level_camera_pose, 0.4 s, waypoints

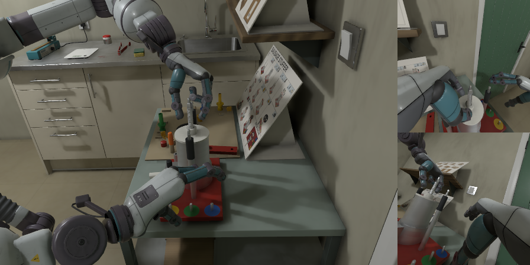R -34 445 481, 55 67 49, 64 -72 26, 119, tips 21 -14 152, 30 130 154, 6 130 154. L -38 345 693, -9 86 -51, -97 4 23, 25, tips 22 -26 153, 22 -87 155, 9 -56 82. Base. Camera 1419, -3 51 86, 100 6 0
R492611370555567549564428526119t500500500i500500500m500500500 L491586423491586449403504523025t500500500i500500500m500500500 B500500500

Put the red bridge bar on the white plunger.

L490580433484591462411503546035t499507500i499491500m500502509
